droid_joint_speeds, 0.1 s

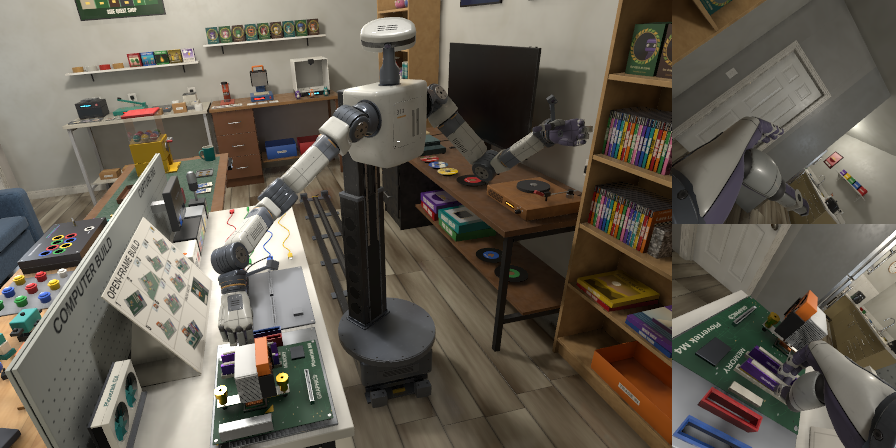R joints -18 56 45 52 72 -48 -35, 307 -838 52, 8 -8 -99, 86 -50 11, 0, tips 15 40 124, 22 55 125, 6 54 125, -10 43 56, -22 42 51. L joints 36 17 -17 98 87 -35 43, 619 36 433, -2 -98 18, -98 -1 -19, 96, tips 15 12 123, 21 -106 124, 4 -106 125, -13 -107 122, -28 -104 102. Torso joints 762. Base. Camera 1053 -1179 740, -68 59 -43, 68 73 -8

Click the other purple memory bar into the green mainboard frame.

[-0.01, 0.00, 0.01, 0.01, 0.00, 0.00, 0.01, 1.00, 0.000, 0.000, 0.000, 0.000, 0.000, 0.000, 0.000, 0.000, 0.000, 0.000, 0.000, 0.000, 0.000, 0.000, 0.000, 0.00, 0.00, 0.00, 0.00, 0.00, 0.00, 0.00, 0.00, 0.000, 0.000, 0.000, 0.000, 0.000, 0.000, 0.000, 0.000, 0.000, 0.000, 0.000, 0.000, 0.000, 0.000, 0.000, -0.001, 0.000, 0.000, 0.00]
